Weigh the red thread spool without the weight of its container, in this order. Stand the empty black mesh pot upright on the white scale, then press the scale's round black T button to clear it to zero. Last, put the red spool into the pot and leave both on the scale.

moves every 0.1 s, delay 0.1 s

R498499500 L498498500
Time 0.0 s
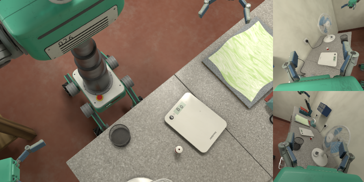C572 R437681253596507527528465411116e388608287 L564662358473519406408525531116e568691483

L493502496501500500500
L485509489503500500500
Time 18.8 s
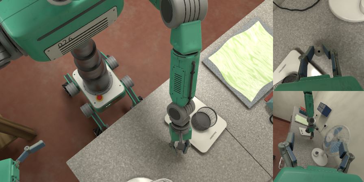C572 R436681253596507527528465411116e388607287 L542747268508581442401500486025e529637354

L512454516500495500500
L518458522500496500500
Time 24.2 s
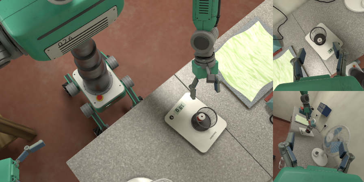C572 R436681253596507527528465411116e388608287 L561713317517580443404500471090e537604400

hold
hold
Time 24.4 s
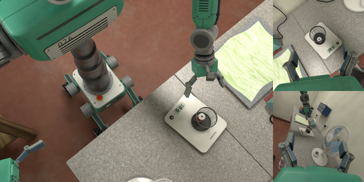C572 R436681253596507527528465411116e388608287 L561713317517580443404500471116e537604401

hold
hold
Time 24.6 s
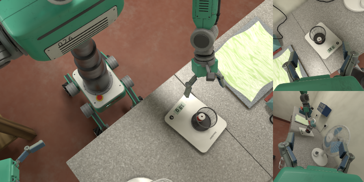C572 R436681253596507527528465411116e388608287 L561713317517580443404500471116e537604401

hold
hold
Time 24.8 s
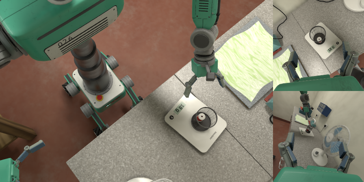C572 R436681253596507527528465411116e388608287 L560713317517581443404500471116e537604401

hold
hold
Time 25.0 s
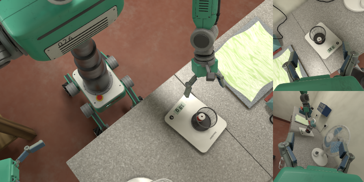C572 R436681253596507527528465411116e388608287 L561713317517581443404500471116e537604401

hold
hold
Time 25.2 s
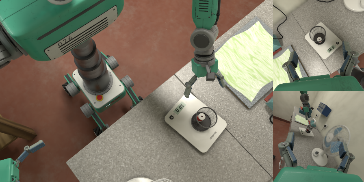C572 R436681253596507527528465411116e388608287 L561713317517581443404500471116e537604401

done
